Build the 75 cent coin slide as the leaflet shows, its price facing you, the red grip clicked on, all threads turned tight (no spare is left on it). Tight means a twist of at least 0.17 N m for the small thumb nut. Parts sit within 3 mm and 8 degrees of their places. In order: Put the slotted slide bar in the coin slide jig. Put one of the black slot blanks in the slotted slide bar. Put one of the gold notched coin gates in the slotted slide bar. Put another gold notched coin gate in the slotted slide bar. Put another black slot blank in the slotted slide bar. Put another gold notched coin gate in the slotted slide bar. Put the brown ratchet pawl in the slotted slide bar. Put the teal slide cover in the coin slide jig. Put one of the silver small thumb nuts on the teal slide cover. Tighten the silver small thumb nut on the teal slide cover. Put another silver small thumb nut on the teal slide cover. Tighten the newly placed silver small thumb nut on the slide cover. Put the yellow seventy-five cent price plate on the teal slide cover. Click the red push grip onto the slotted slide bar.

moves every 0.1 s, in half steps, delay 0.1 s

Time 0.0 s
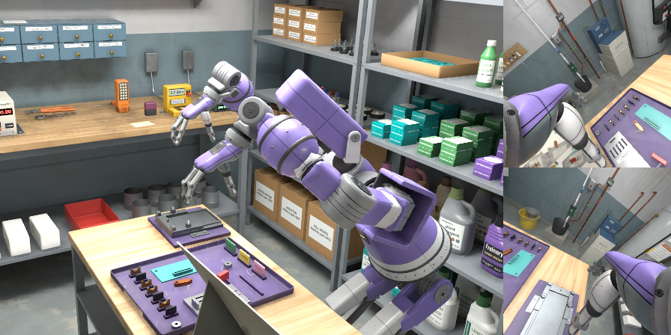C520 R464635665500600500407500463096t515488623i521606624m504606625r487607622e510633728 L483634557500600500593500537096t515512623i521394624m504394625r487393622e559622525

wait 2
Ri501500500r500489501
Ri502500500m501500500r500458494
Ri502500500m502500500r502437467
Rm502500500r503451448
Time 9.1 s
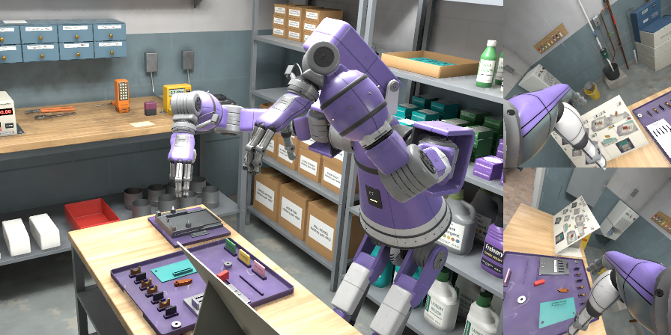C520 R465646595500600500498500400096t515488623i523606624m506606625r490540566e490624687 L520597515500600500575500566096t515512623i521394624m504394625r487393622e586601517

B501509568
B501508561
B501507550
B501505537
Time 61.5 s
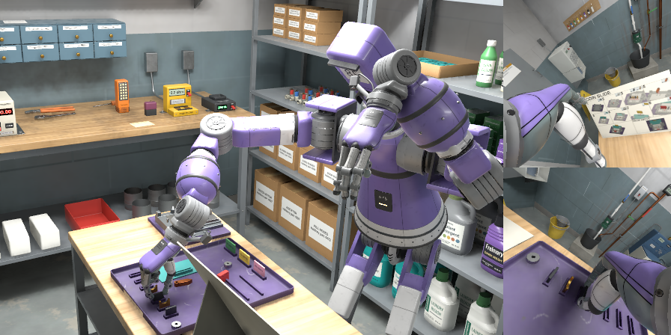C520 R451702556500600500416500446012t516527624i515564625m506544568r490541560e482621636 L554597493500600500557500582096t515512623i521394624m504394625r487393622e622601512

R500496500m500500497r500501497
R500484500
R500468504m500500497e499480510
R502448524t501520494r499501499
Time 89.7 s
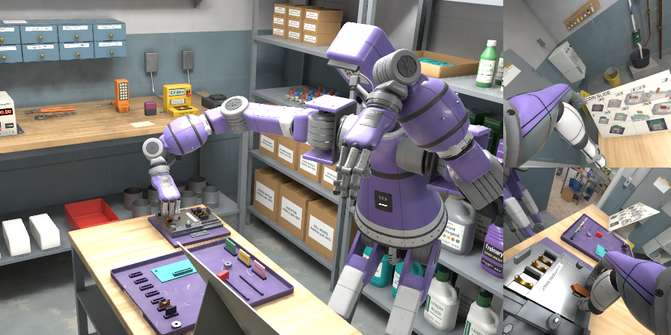C520 R446697654500600502549501413015t515527624i515571625m507543570r490540564e496620686 L554597493500600500557500582096t515512623i521394624m504394625r487393622e622601512

R500476500i500497500m499501504r500500502
R500462500i501496500m500500502
R501454502i500496500m500500502
R500460500
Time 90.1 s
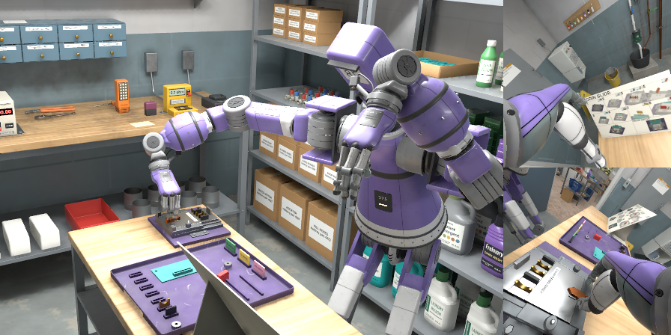C520 R447690654499600501549502413014t515527624i515568625m506543573r490540566e498619689 L554597493500600500557500582096t515512623i521394624m504394625r487393622e622601512

R498472501
R500486500
hold
hold
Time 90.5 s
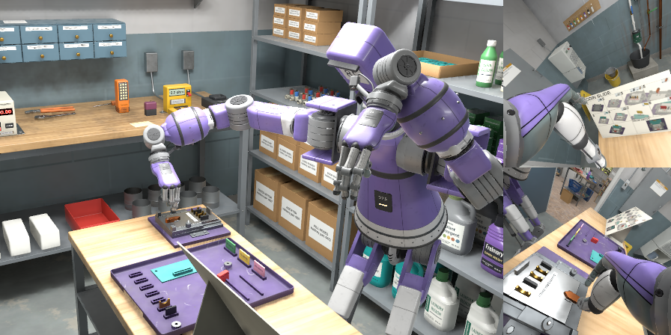C520 R447686654500600501549501413014t515527624i515567625m506544574r490540566e499619690 L554597493500600500557500582096t515512623i521394624m504394625r487393622e622601512

hold
Rt500499501i500501501
Rt499491502i499511502
Rt500478502i500521502
Rt500468499i500531498
Rt501471497i501524497
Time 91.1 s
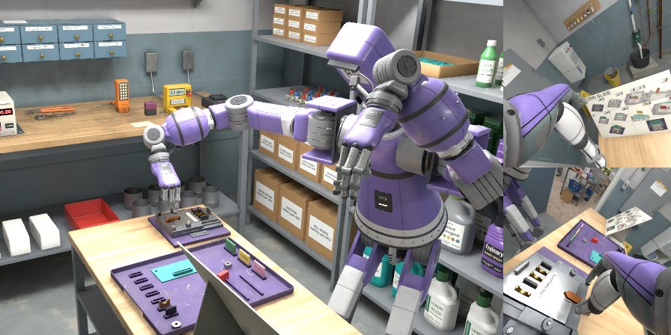C520 R447686654500600501549501413047t515505627i515590627m506544574r490540566e499619690 L554597493500600500557500582096t515512623i521394624m504394625r487393622e622601512

Ri500516496
Ri500506498
hold
hold
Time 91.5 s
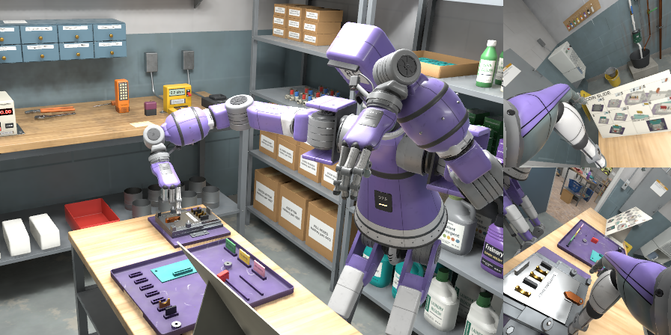C520 R447686654500600501549501413071t515488623i515605624m506544574r490540566e499619690 L554597493500600500557500582096t515512623i521394624m504394625r487393622e622601512

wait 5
R507498480
R514494456500502500500
R522490433498504501500
R527488421497504499500
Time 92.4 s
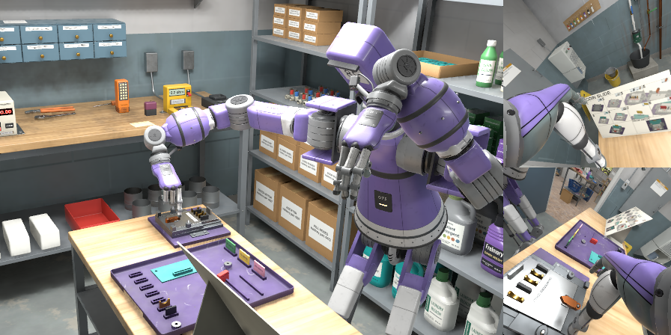C520 R448686648499600502548502412072t516488623i515605624m506544574r490540566e499618691 L554597493500600500557500582096t515512623i521394624m504394625r487393622e622601512

R526490424497504499500
R522492437497504499500t499508502i500491502e499506498 Le499500498
R516494455t499513502i500485502
R512494468t500515500i500484496
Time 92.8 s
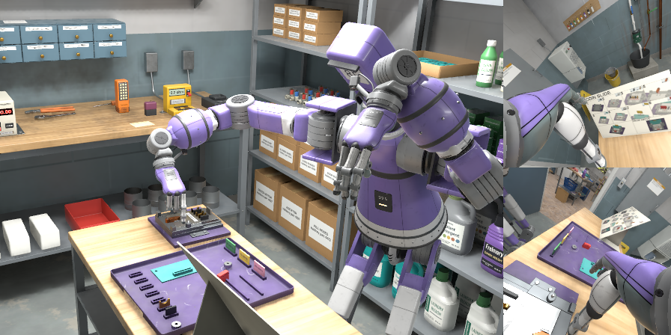C520 R453684635500600500546501411069t515489623i515603624m506544574r490540566e499618690 L554597493500600500557500582096t515512623i521394624m504394625r487393622e622601512

R506496483t500511496i500488491
R502500495500502500500t500509491i501489484
Rt500511483i501489487
Rt501509486i502490492
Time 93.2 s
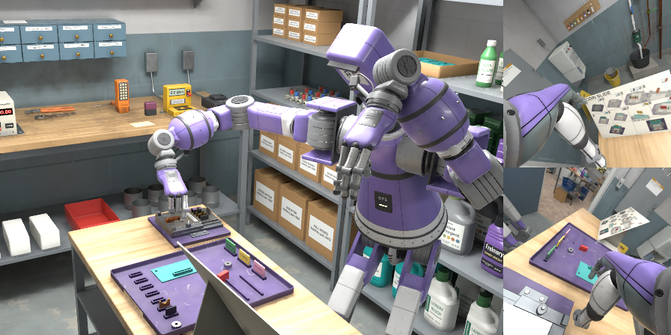C520 R455683630500600500545500411041t515507621i515582615m506544574r490540566e499619690 L554597493500600500557500582096t515512623i521394624m504394625r487393622e622601512

Rt501511491i501490498
Rt501510497i501495500 B498497503
Rt501511499i500495500 B494490509
Rt500499500i500499500 B490482517
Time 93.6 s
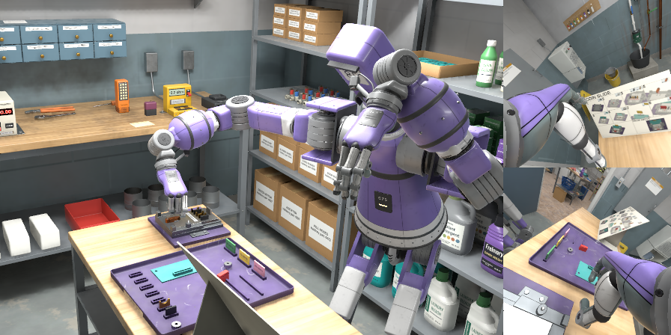C520 R454683630500600500546500411019t517523606i517569608m506544574r490540566e498619691 L555597493500600501557500583096t515512623i521394624m504394625r487393622e622601513

Rt500499499i501496498m500500498r500500498 B486475523
Rt500498500i500498500m500499500r500500501 B484470528
Rt500503500m500500501r500500501 B482467531
Rt501504501 B481465534
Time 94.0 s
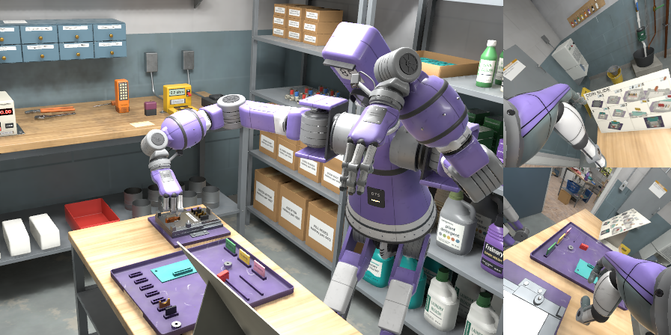C520 R450683630500600500551500414017t517523606i518566607m506543573r490540565e490619693 L558597500500600500552500586096t515512623i521394624m504394625r487393622e624601522

Rt500501500 B481465534
Rt500502499i501497499m500500499r500500499 B482468531
Rt500500499i500499500m501500500r499500500 B484472527
Rt500502499i500497499m500500499r500500499 B487477522
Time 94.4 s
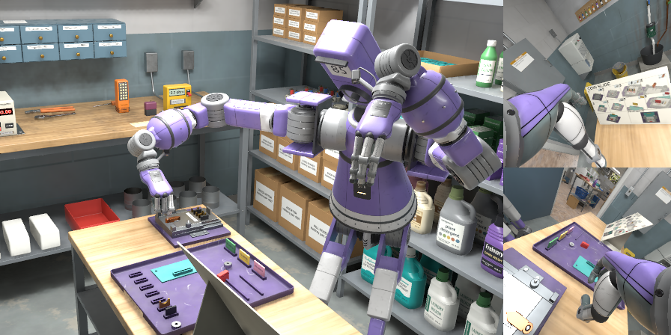C520 R442683630500600500559500420013t517526606i518565607m506543574r490540566e474619696 L563597512500600500542500591096t515512623i521394624m504394625r487393622e627601542

Rt500501500i499501500m500500501r500500501 B491483516
Rt500501501i500501500 B496491508
hold
hold
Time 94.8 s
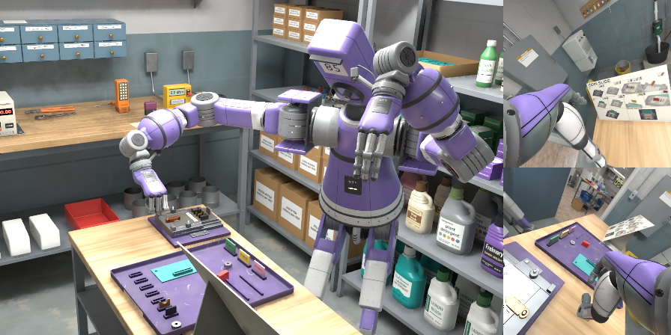C520 R438683629500600500563500422012t517528606i517565607m506543575r490540566e470619696 L564597516500600500539500592096t515512623i521394624m504394625r487393622e627601547

hold
hold
hold
hold
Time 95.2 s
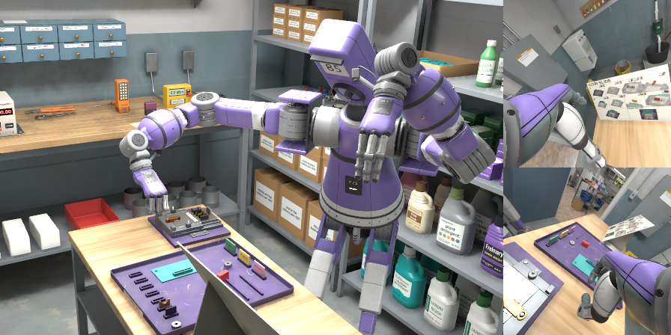C520 R439683629500600500563500422012t517528607i518566607m506543575r490540567e470619696 L565597515500600500539500592096t515512623i521394624m504394625r487393622e627601547

hold
R513504479
R526510456499502498500
R542518427496504497500
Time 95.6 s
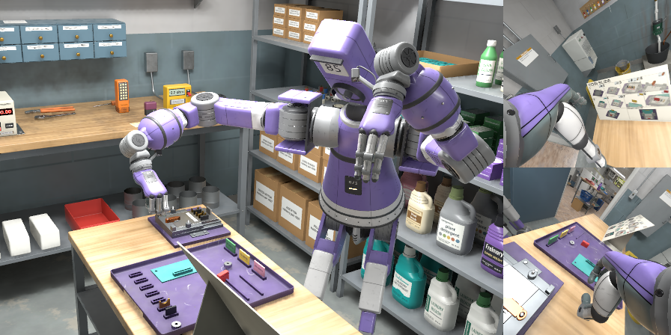C520 R440683627500600500562500422012t517528607i518566607m506543575r490540567e470619696 L564597515500600500539500592096t515512623i521394624m504394625r487393622e627601547

R552522407496506497500
R560524398496508497500
R563526394494508497500
R558530399494506497500
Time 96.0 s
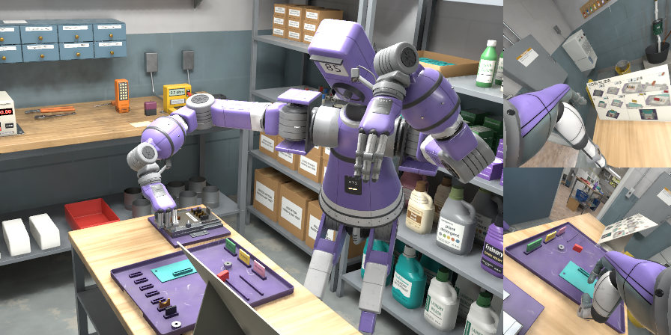C520 R450688609502600498559498419012t517528607i518566607m506543575r490540567e466619688 L564597515500600500539500592096t515512623i521394624m504394625r487393622e627601547

R555538405494506497500
R541546429
R526550456497504499500
R512546480
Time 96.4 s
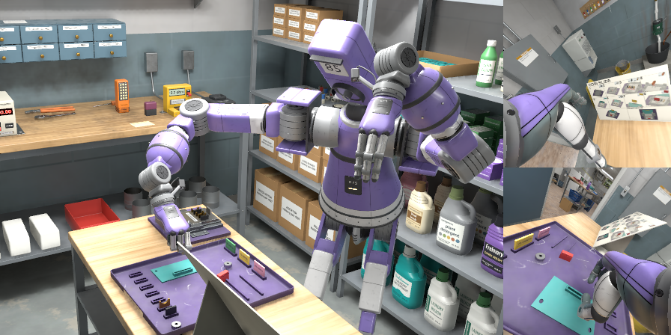C520 R461697590504600495556494417012t517528607i518566607m506543575r490540567e463621674 L564597515500600500539500592096t515512623i521394624m504394625r487393622e627601547

R503538494
R500522500
hold
hold
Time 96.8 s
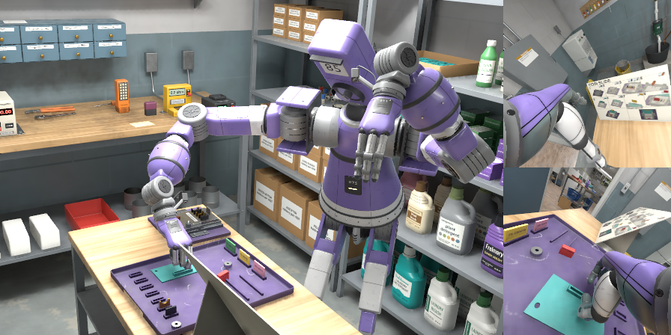C520 R462703588504600494555493417012t517528607i518566607m506543575r490540567e463623672 L564597515500600500539500592096t515512623i521394624m504394625r487393622e627601547

hold
hold
R500514500500498500500
R501530502497498499500e498504485
R501532502
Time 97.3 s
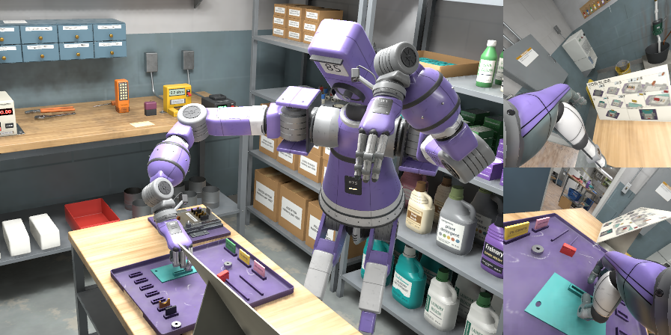C520 R463706588504600494556493417012t517528607i518566607m506543575r490540567e462624670 L565597515500600500539500592096t515512623i521394624m504394625r487393622e627601547

R498522501
R500514500
hold
hold
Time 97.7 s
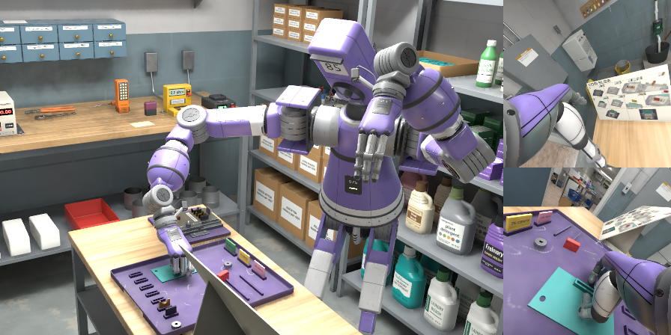C520 R462709588504600493556492417012t517528606i518566607m506543575r490540567e462624669 L565597515500600500539500592096t515512623i521394624m504394625r487393622e627601547

Rt500503500i500498500
Rt500505500i500496500
Ri500495500
Ri500495500
Rt500502500i500495500
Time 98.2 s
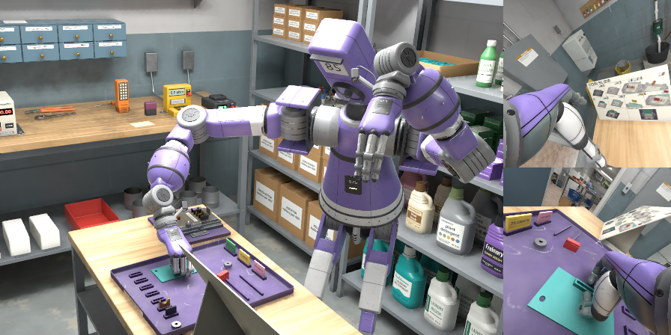C520 R463709588504600493556492417005t517532606i518562608m506543575r490540567e462624669 L564597515500600500539500592096t515512623i521394624m504394625r487393622e627601547

Ri500495500
Rt500497500i500495500
Ri500497500
Rt501503498i501498498m500500499r500500499
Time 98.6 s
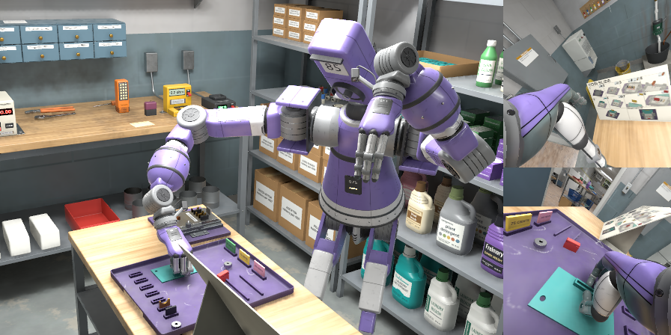C520 R463709588504600493556492417003t517533606i518557608m506543575r490540567e462624669 L564597515500600500539500592096t515512623i521394624m504394625r487393622e627601547

Rt501508497i501495496m500500497r500500497
Rt501510496i501493495
Rm500500497r500500497
Rt501509496i502491495m500500497r500500497
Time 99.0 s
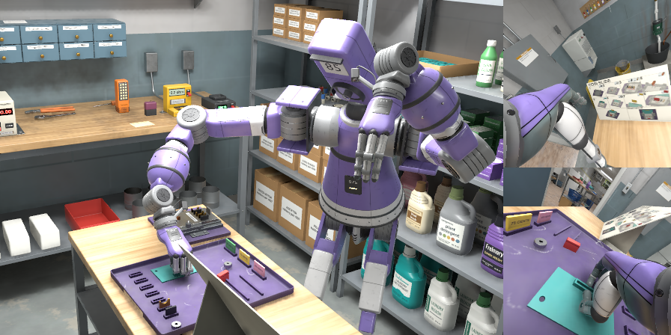C520 R463709588504600493556492417001t518534606i519556607m507543572r490540564e462624669 L564597515500600500539500592096t515512623i521394624m504394625r487393622e627601547

Rm500500497r500500497
Ri502491495m500500497r500500497
R500498500
R501484502m500500497r500501497
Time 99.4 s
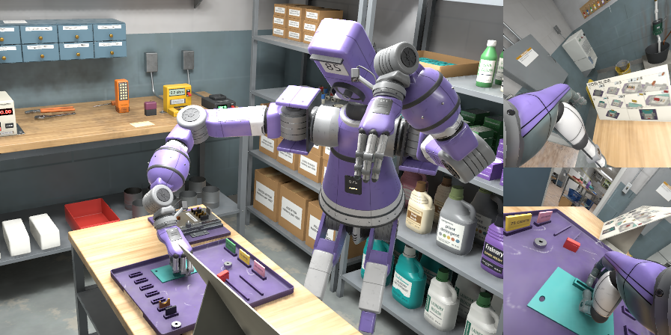C520 R462709588504600493556492417001t518534606i519556607m507544568r490540560e462624669 L564597515500600500539500592096t515512623i521394624m504394625r487393622e627601547

R499464503
R494436515500510500500m500500497r500501498
R489418534502524499500
R480428564503546501500m500501498r500501499
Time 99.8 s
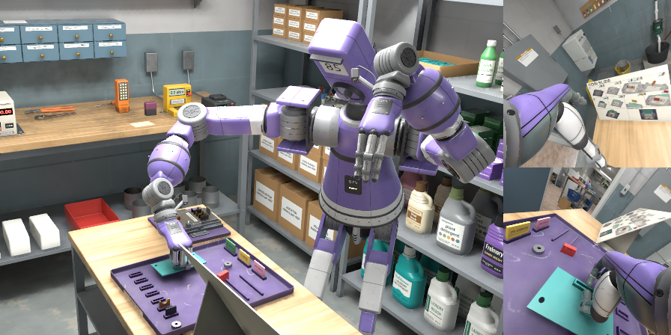C520 R462702589504600493554492416001t518534606i519556607m507544565r490541557e463622674 L564597515500600500539500592096t515512623i521394624m504394625r487393622e627601547

R473452588503564501500e545488626
R469474602503574501500e556492629
R469486602502574499500e561488615
R468488603502574499500
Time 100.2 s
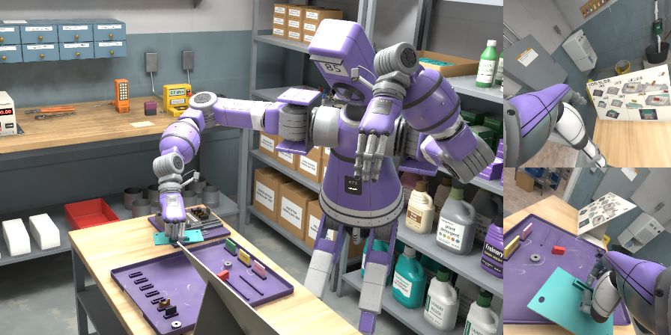C520 R456691609500600494509494401001t518534606i519556607m507545563r490542557e474618704 L564597516500600500539500592096t515512623i521394624m504394625r487393622e627601547

R469490602502574499500
R469492602503574498500e566484573
R466490604503576498500e570500569
R467492601502574499500e570516560
